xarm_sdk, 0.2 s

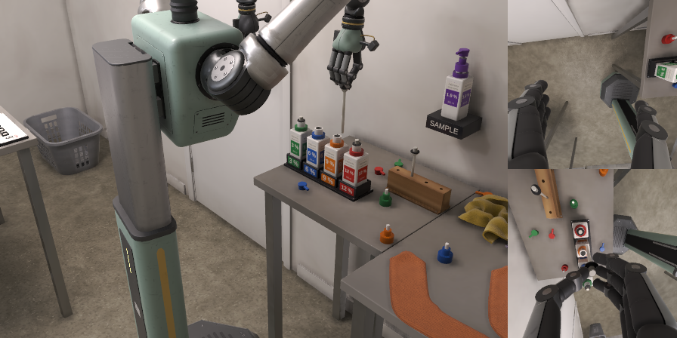R 486 -66 1200, -11 -2 -99, -98 -18 11, 8, tips 0 -14 145, 23 10 146, 0 12 148, -23 6 146. L 442 428 1157, 0 0 -100, 0 -100 0, 126, tips 0 76 145, 23 -74 147, 0 -74 147, -23 -74 147. Base. Camera -411 -1212 1720, 41 78 -48, 88 -48 -3
right.set_servo_cartesian([486.4, -66.0, 1199.7, 173.5, -0.1, -79.4])
right.set_gripper_position(54)
right.move_thumb(0.0, -13.7, 144.6)
right.move_index(23.0, 10.1, 145.9)
right.move_middle(0.0, 12.0, 147.5)
right.move_ring(-23.0, 6.4, 145.7)
left.set_servo_cartesian([442.0, 428.0, 1157.0, 179.9, 0.1, 0.0])
left.set_gripper_position(850)
left.move_thumb(0.0, 75.7, 144.9)
left.move_index(23.0, -74.1, 146.5)
left.move_middle(0.0, -74.1, 146.5)
left.move_ring(-23.0, -74.1, 146.5)
base.move(0.0, 0.0, 0.0)

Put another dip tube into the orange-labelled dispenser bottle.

right.set_servo_cartesian([493.2, -36.2, 1185.9, 173.5, 0.1, -79.4])
right.set_gripper_position(0)
right.move_thumb(0.0, -11.5, 143.6)
right.move_index(23.0, 10.2, 145.8)
right.move_middle(0.0, 7.0, 145.5)
right.move_ring(-23.0, 7.0, 145.8)
left.set_servo_cartesian([442.2, 428.1, 1157.0, 180.0, 0.1, 0.0])
